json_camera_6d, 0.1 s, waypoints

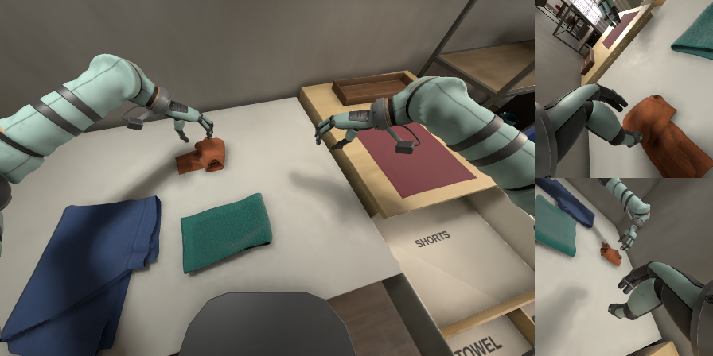R 156 -90 461, -25 45 86, -91 -41 -5, 30, tips 12 18 104, 18 61 105, 3 61 105. L -204 -120 521, -2 54 84, -95 24 -17, 50, tips 13 -8 104, 18 -71 105, 4 -70 105. Base. Head 0 42. Camera 1233, 0 -54 -84
{"right": {"position": [0.156, -0.090, 0.461], "rotation": [-0.325, 0.797, -0.508, -0.912, -0.406, -0.054], "gripper": 0.030, "thumb": [0.012, 0.018, 0.104], "index": [0.018, 0.061, 0.105], "middle": [0.003, 0.061, 0.105]}, "left": {"position": [-0.204, -0.120, 0.521], "rotation": [0.297, 0.808, -0.508, -0.955, 0.241, -0.174], "gripper": 0.050, "thumb": [0.013, -0.008, 0.104], "index": [0.018, -0.071, 0.105], "middle": [0.004, -0.070, 0.105]}, "base": [0.000, 0.000, 0.000], "head": [-0.001, 0.732]}

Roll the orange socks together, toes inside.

{"right": {"position": [0.156, -0.090, 0.461], "rotation": [-0.325, 0.799, -0.505, -0.914, -0.402, -0.048], "gripper": 0.030, "thumb": [0.012, 0.018, 0.104], "index": [0.018, 0.061, 0.105], "middle": [0.003, 0.062, 0.105]}, "left": {"position": [-0.191, -0.122, 0.526], "rotation": [0.277, 0.814, -0.511, -0.953, 0.164, -0.256], "gripper": 0.050, "thumb": [0.013, -0.007, 0.104], "index": [0.018, -0.071, 0.105], "middle": [0.003, -0.071, 0.105]}, "base": [0.000, 0.000, 0.000], "head": [-0.002, 0.729]}
